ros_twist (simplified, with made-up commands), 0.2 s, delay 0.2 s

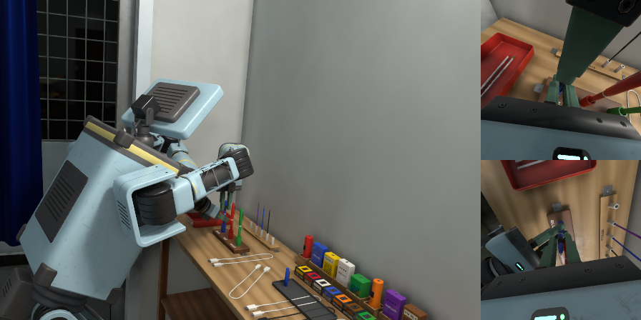R 537 104 129, 0 0 -100, 99 -13 0, 18. L 537 104 76, 83 4 -56, 5 -100 -1, 9. Base. Camera -399 -1254 678, 58 79 -21, 82 -57 9

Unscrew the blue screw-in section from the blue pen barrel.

right_twist: {linear: {x: -0.002, y: -0.002, z: 0.000}, angular: {x: 0.00, y: 0.00, z: 0.00}}
right_gripper: {position: 0.000}
left_twist: {linear: {x: 0.000, y: 0.000, z: 0.000}, angular: {x: 0.00, y: 0.00, z: 0.00}}
left_gripper: {position: 0.000}
cmd_vel: {linear: {x: 0.000, y: 0.000}, angular: {z: 0.00}}
